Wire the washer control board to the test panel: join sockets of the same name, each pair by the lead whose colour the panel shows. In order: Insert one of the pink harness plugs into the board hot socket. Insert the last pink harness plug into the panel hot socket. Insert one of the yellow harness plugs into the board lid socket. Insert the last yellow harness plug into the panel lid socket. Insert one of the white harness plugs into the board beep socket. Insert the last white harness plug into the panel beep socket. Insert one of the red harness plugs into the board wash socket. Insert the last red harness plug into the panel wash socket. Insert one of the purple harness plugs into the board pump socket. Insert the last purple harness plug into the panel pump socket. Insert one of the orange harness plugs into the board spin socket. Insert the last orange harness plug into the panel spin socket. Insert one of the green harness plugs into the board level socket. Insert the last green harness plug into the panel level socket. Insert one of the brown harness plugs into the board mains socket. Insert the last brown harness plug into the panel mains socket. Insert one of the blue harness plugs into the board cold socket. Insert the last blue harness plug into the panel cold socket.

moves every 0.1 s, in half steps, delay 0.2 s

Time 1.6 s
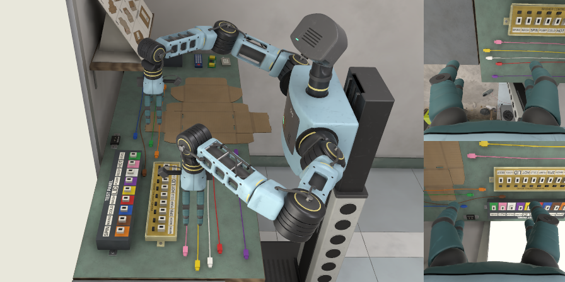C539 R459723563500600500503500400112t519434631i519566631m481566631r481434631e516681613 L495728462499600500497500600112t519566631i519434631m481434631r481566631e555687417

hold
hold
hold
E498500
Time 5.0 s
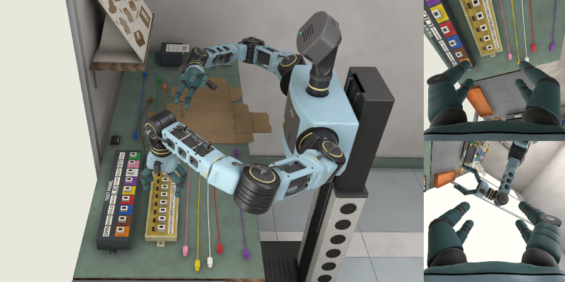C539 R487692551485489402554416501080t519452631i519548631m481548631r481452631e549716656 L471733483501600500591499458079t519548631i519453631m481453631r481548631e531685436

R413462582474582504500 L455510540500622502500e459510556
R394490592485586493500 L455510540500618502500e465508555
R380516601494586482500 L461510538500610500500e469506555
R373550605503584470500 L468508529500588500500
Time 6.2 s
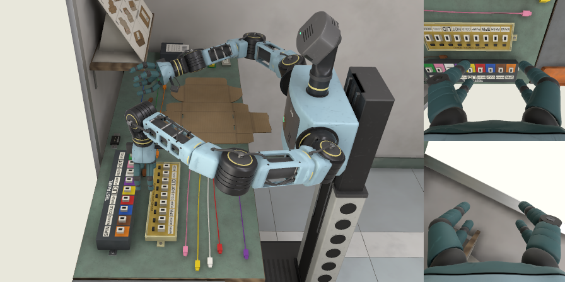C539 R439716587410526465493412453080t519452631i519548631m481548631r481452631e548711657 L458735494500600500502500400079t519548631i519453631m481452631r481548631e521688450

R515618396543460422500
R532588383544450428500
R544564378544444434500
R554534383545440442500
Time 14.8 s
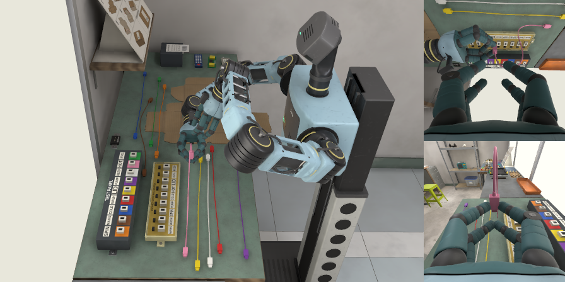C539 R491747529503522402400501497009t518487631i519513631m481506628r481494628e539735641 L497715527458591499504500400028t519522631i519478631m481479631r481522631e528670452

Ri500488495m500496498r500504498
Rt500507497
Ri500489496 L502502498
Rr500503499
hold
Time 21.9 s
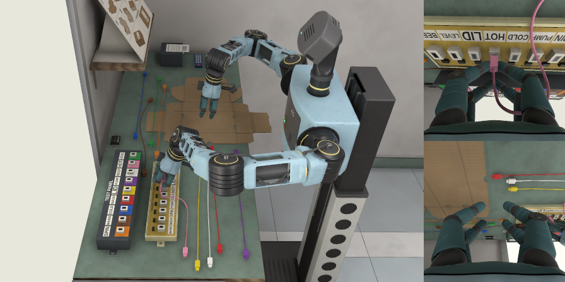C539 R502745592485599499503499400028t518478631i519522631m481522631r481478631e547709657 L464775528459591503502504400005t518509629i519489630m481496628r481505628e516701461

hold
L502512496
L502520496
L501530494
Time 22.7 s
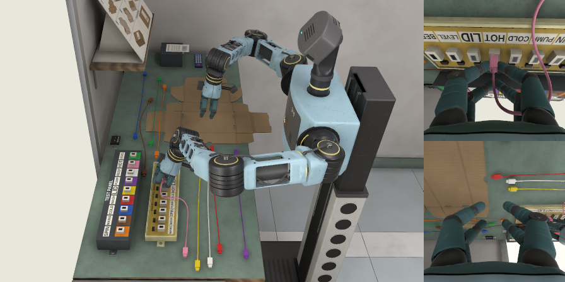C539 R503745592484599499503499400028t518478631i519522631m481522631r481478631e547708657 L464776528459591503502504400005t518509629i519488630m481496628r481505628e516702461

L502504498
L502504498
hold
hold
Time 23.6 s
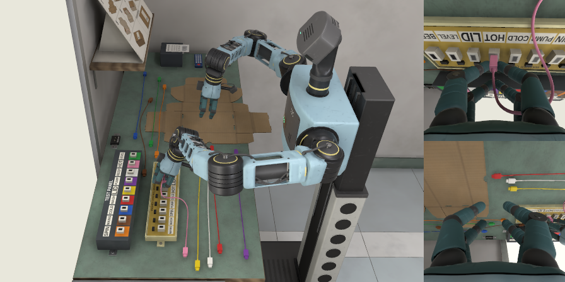C539 R502745592485599499503499400028t518478631i519522631m481522631r481478631e548708657 L464775528459591503502504400006t518510629i519488630m481495628r481505628e516700461

L532438495t500511502i500492501m500487502r500513502
L546408494t500509501i500491501m500489502r500511502
L554390493t500504501i500495501e517438470
L557382483502494498500t500501500e523434464
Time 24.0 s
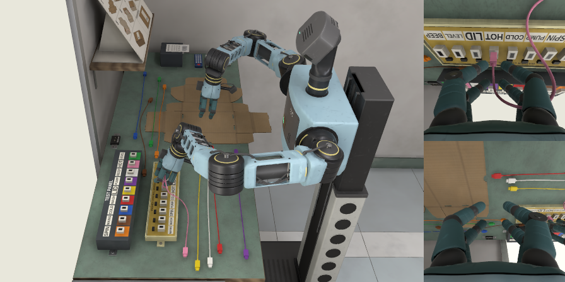C539 R502745592485599499503499400028t518478631i519522631m481522631r481478631e548708657 L468767528459591503502504400025t518521631i519480631m481482631r481518631e517696458

L559386467504484496500
L554410431507462489500m500499500
L547438396513440483500
L540468362516420479500
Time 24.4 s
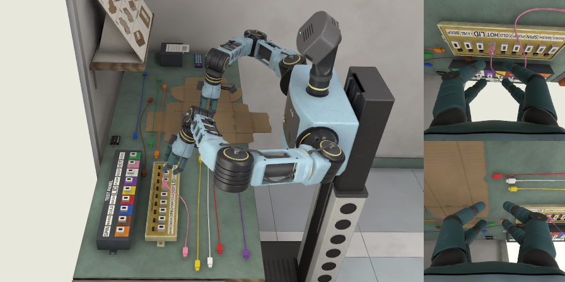C539 R502745592485599499503499400028t518478631i519522631m481522631r481478631e548708657 L476750524460592502509506401028t518522631i519478632m481478631r481522631e521687451

L534492340518406476500e566506400
L534520332516396475500e568516406
L532546335512392477500e567526416
L530572341506390477500e558536431
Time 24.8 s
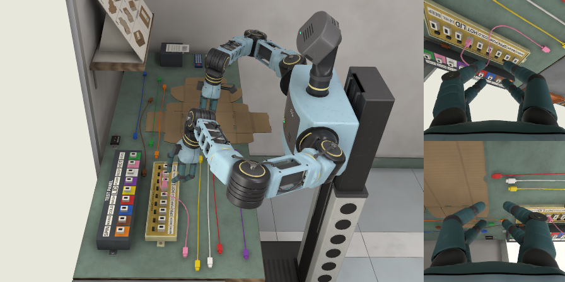C539 R502745592485599499503499400028t518478631i519522631m481522631r481478631e548708657 L481746504470595496547511412028t518522631i519478632m481478631r481522631e528687439

L529592349502390480500e551540443
L526608361499392484500e541540458
Re498492500 L523610376495398486500
L518596402493416491500
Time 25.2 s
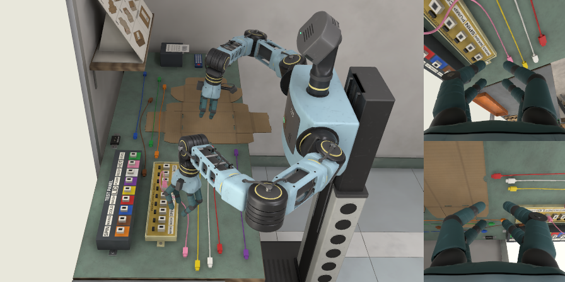C539 R502745591485599499503499400028t518478631i519522631m481522631r481478631e548708657 L486759476489598487592505461028t518522631i519478632m481478631r481522631e540693425

L514576431493438493500
L509548461496462496500
hold
L503510494
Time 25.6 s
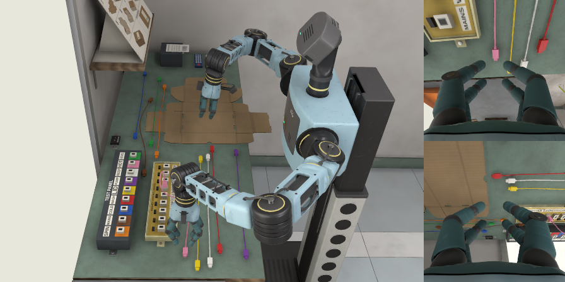C539 R502745591485599499503499400028t518478631i519522631m481522631r481478631e548707657 L489772463500598482600500500028t518522631i519478632m481478631r481522631e542698422

hold
hold
hold
L502516498498502500500t500499499i500503499m500502499r500498499
L502534496496504500500t500496499i500508498m500507498r500493498
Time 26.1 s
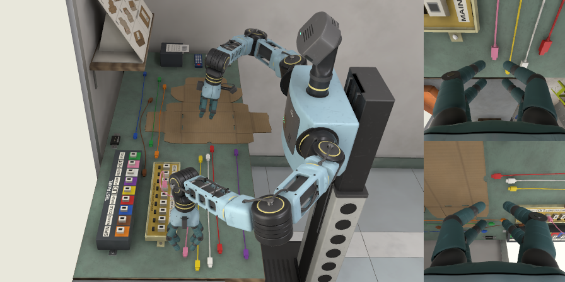C539 R502745591485599499503499400028t518478631i519522631m481522631r481478631e548707657 L489773462501598481600500503028t518522631i519478632m481478631r481522631e542699422

L501556492496506500500t501500500i500502500m500501500r500499500
L501568490t500497500i500505499m500505499r500495499
L501564490498504500500t500501501i500497501m500498501r500502501
L501548492t500496501i500504501m500504501r500497501
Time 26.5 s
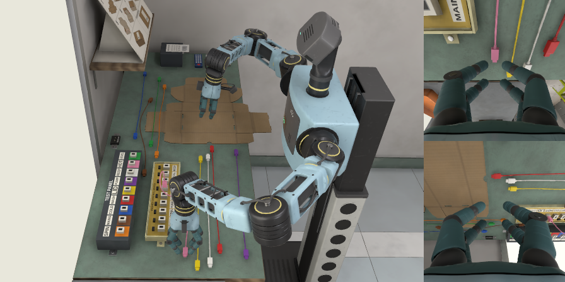C539 R502745591485599499503499400028t518478631i519522631m481522631r481478631e548707657 L489780461500598479600500500022t519520631i519482631m481481630r481519630e541701423

L501530494t500496501r500497501
L504518498t500495500i500505500m500504500r500496500
Lt500494500i500505500m500505500r500495500
Lt500493498i500510497m500509497r500491497
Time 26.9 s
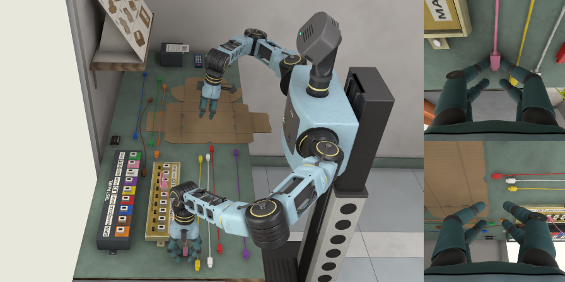C539 R502745591485599499503499400028t518478631i519522631m481522631r481478631e548707657 L489786460500598479600500499016t519516632i519485632m481484631r481516631e540703424

Lt500483492i500527487m500525488r500476488
L504506500t500476486i500538475m500534477r500467478
L504494500t500481490i500534480m500524485r500477485
R502500500500498500500 L506478499t500483492i500532482m500521487r500479488e502486498
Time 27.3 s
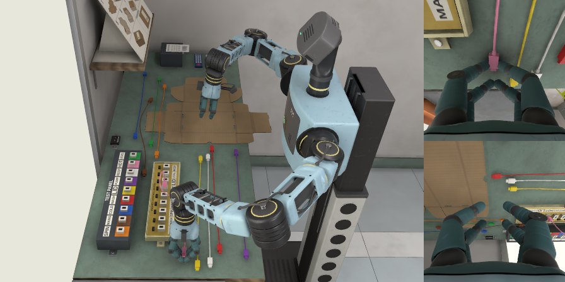C539 R502745592485599499503499400028t518478631i519522631m481522631r481478631e548707657 L488786460499598479600500500009t519511630i519486631m481495628r481505628e541703424

R503494492500488498500 L504452504502502498500m500520488r500480488e506476497
R502486480500472496500 L505430512506504495500t500489495i500524488m500513493r500487493
R501472462499448492500 L509422533519508488500t500494498i500516494m500505498r500495498
R497458444499424490500 L511422555532514481500t500493498r500494498
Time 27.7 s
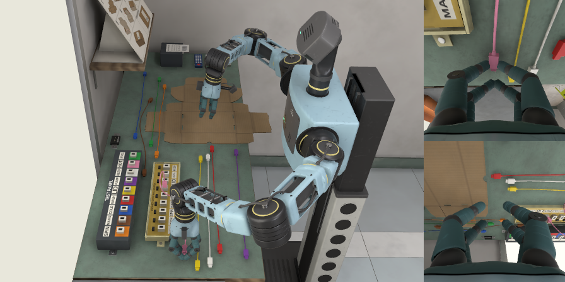C539 R502745590486599498508499400028t518478631i519522631m481522631r481478631e547707657 L489780461500598480600499499009t519511630i519486631m481495628r481505628e542701423

R496448430497404488500 L517432583548520472500t500491497i500520492m500509496r500491496
R497442420495390486500 L521444605559526465500t500488495i500521490m500511494r500489494
R497438416491384489500e422486437 L524450618567530460500t500487494i500522489m500513493r500488493
R499436414487382489500e428466436 L525454624573532458500t500486494i500522489r500487493e463514531
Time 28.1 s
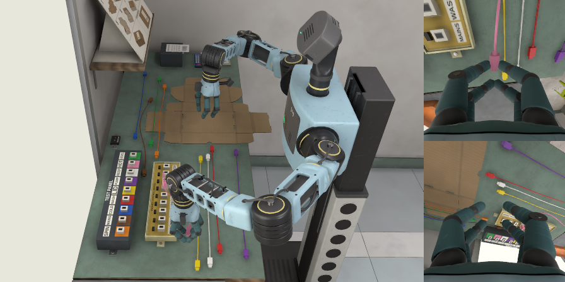C539 R501737580494600492552496415028t518478631i519522631m481522631r481478631e537707650 L491769472512599500599488488010t519513631i519487631m481494628r481506628e541699423

R499436414483382491500e438458435 L525454628577530459500i500523488m500514492r500486492e459522534
R498434414479382494500e444450437 L525456628579528461500t500486494r500487493e459528536
R498436414474384496500e450456434 L527456628581526467500m500514493
R499436414470384499500e454464432 L527458628584522471500m500513493
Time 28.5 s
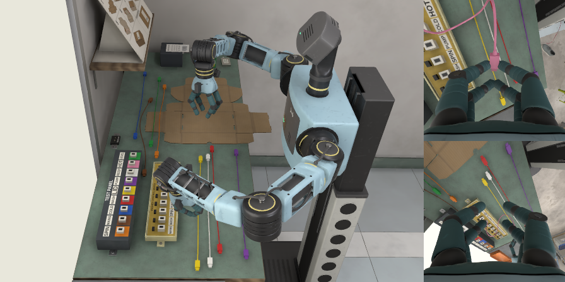C539 R501727567508599485592487464028t518478631i519522631m481522631r481478631e526702640 L496761493536587533590476465009t519512631i519487631m481495628r481506628e536702428

R498442414466384501500e458464427 L527458628586520472500
R500452412464386503500e459476423 L527460628586516474500
R502470411462392505500e463492425 L527460624584516477500e474582550
R504486413462400507500 L524464618578512477500e479596558
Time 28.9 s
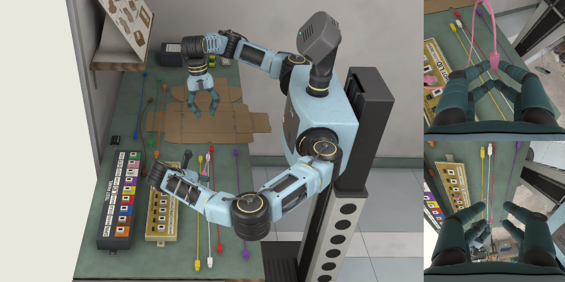C539 R501717553521595478595486528028t518478631i519522631m481522631r481478631e519696628 L500754513554559560581483444009t519512631i519487631m481495628r481506628e530709434

R506500429466420505500 L520472597565510480500e489594555
R507506447474442504500 L516480571549506486500e494580549
R505506469482466504500 L512488543529504491500e499552532
hold
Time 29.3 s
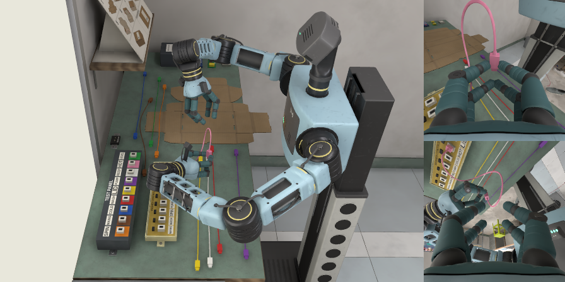C539 R501715540531591473571497571028t518478631i519522631m481522631r481478631e514697618 L503748530563527572576497435009t519512631i519487631m481495628r481506628e528723442

Lt500489496i500520491m500510495r500490496
Lt500493497i500513494m500504498r500496498
Lt500494498i500511495m500502499r500498499
Lt500494498i500511496r500498499
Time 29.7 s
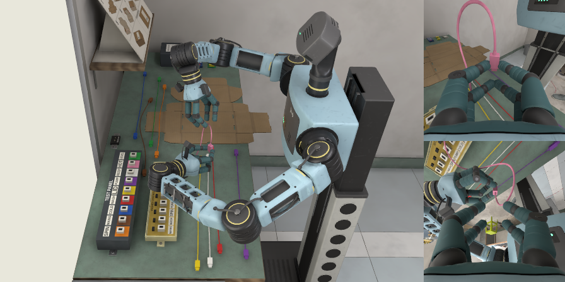C539 R501715538531591472566501575028t518478631i519522631m481522631r481478631e513698617 L504747532564522573575500434010t519513631i519487631m481494628r481506628e528726444

Lr500497499
Li500512495m500504498
R504502502 L502502502
hold
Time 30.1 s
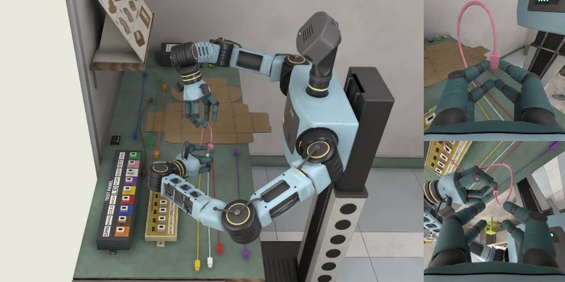C539 R501715538531591472566501575028t518478631i519522631m481522631r481478631e513698617 L504747532564521573575500434010t519513631i519487631m481494628r481507629e528727444

R502502504
hold
R502502502
hold
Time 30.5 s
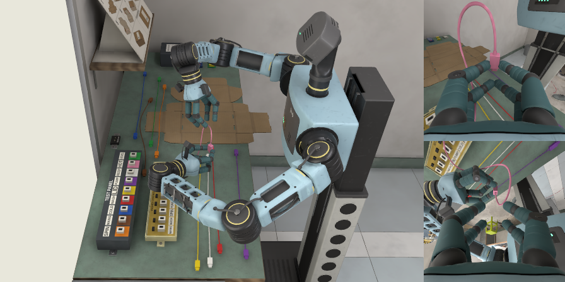C539 R501715539531591472566501575028t518478631i519522631m481522631r481478631e514698617 L504747533564521573575500434010t519513631i519487631m481494628r481507629e528727444

hold
R510518495t500503499i500496499m500497499r500504499
R517538490502500502500t500509497i500487496m500488496r500513496
R527566484t500504499i500495499m500495499r500505499
R534586479502500504500t500509498i500487496m500487496r500513496
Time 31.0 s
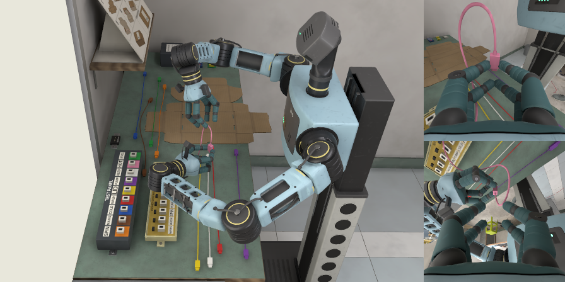C539 R502718538531591472566501575021t518481630i519518630m481519630r481482630e514699617 L504747533564522573575500434010t519513631i519487631m481494628r481507629e528727444

R536590477t500497502i500505502m500505502r500495502
R532586479e502532504
R525566484t500494502i500509503m500508503e502526502
R519548488t500504500i500498501m500498501r500502501e502516502
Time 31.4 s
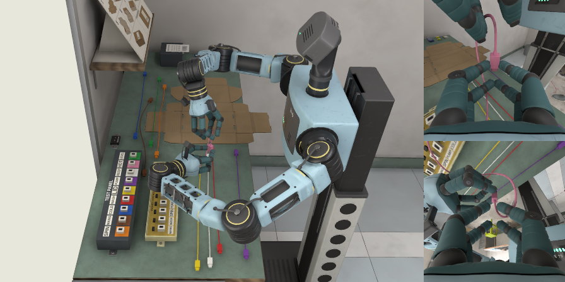C539 R507731534530592473566501575016t518483631i519515630m481516630r481485630e514706618 L504747532564522573575500434010t519513631i519487631m481494628r481507629e528727444

R511528493t500505500m500496501r500504501
R508516495t500505500
Rt500505500i500495500m500495500r500505500
Rt500503499i500495498m500495498r500505498
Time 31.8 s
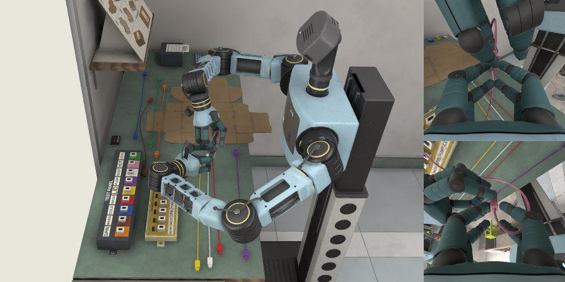C539 R509737533530592473566501575012t518486631i519514631m481515631r481485631e514708618 L504747533564521573575500434010t519513631i519487631m481494628r481507629e528726444

Rt500513494i500481491m500481491r500520491
Rt500522488i500468481m500469481r500531481 Lt500495498i500509497m500502499r500497499
Rt500523487i500466479m500471481r500529481 Lt500498500i500503499m500501500r500499500
Rt500522488i500468479m500475483r500525483 L500500496t500501500i500499500m500499500r500501500e500512504
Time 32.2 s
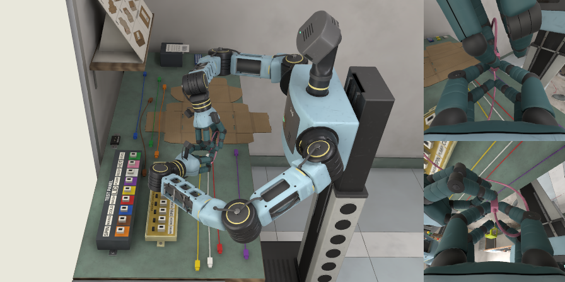C539 R509737533530592473566501575006t518489630i519511630m481506628r481495628e514708618 L504747533564521573575500434010t519513631i519487631m481494628r481507629e528726444

Rt500521489i500469480m500476484r500524484 L489498485t500503500i500497500m500497500r500503500e502514504
Ri500469481 L479494470500500504500t500505500i500495500m500495500r500505500
Rt500520489m500476485 L469490446495502514500t500507499i500493499m500490501r500510501
R500502500502502500500t500524487i500465476m500472480r500528480 L468486429490506527500t500504500i500495500m500490502r500510502
